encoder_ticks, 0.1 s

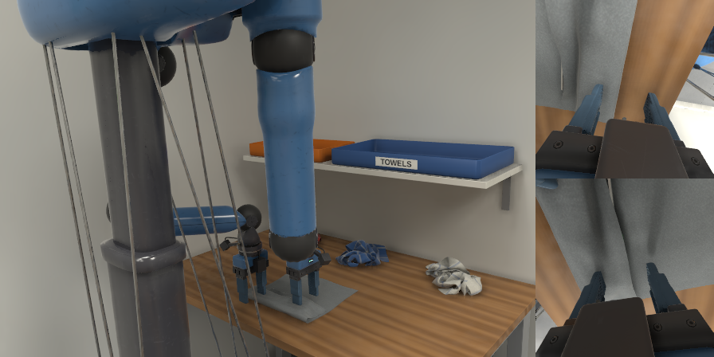R joints -38 -1 88 0 -87 -52, 354 -5 34, 0 0 -100, 100 0 0, 60. L joints -27 -22 106 0 -85 -63, 271 120 33, 0 0 -100, -100 0 0, 60. Torso joints 770. Camera -565 -806 623, 69 69 -20, 70 -71 -5
1618,2036,3050,2045,1059,1454,60,1744,1803,3256,2047,1084,1328,60,770

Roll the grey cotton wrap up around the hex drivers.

1617,2034,3052,2045,1059,1455,60,1739,1800,3257,2047,1085,1333,60,770
